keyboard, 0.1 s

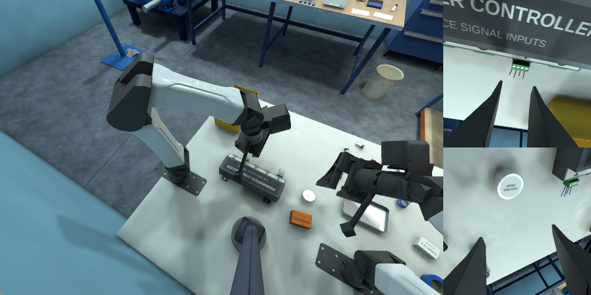R 320 534 186, -19 85 49, -88 -37 29, 75. L 94 565 326, 20 92 34, -87 0 49, 33. Camera 631, 0 85 53, 100 0 0

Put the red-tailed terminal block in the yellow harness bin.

L> f4
